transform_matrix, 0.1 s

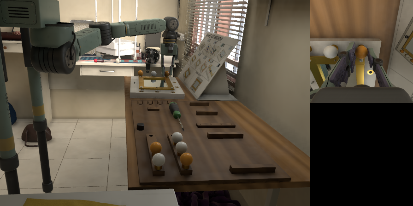R 657 491 62, 0 1 -100, 100 0 0, 27. Base. Camera 492 -881 366, 7 94 -33, 100 -6 5
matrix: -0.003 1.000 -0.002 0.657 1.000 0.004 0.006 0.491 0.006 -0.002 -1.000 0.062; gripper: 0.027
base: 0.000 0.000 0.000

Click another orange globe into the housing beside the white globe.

matrix: -0.004 1.000 -0.001 0.657 1.000 0.004 0.006 0.491 0.006 -0.001 -1.000 0.054; gripper: 0.002
